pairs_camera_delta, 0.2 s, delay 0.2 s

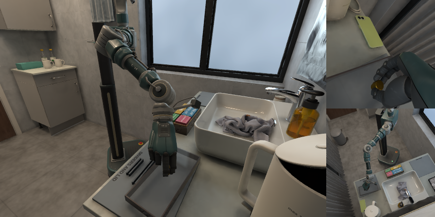R 15 175 466, -1 91 41, 3 41 -91, 13, tips 17 32 124, 24 59 125, 6 62 126, -10 38 58, -22 42 51. Base. Camera 426, 0 -91 -42

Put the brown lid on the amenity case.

position x=+2 y=-84 z=-29 rotation rx=+0.0 ry=+0.0 rz=-0.1 grip=-13 thumb thumb_x=+1 thumb_y=+15 thumb_z=-5 index index_x=+0 index_y=-6 index_z=-2 middle middle_x=+0 middle_y=-8 middle_z=-3 ring ring_x=+0 ring_y=+0 ring_z=+0 little little_x=+0 little_y=+0 little_z=+0 | base forward=+0 left=+0 turn_left=+0.0
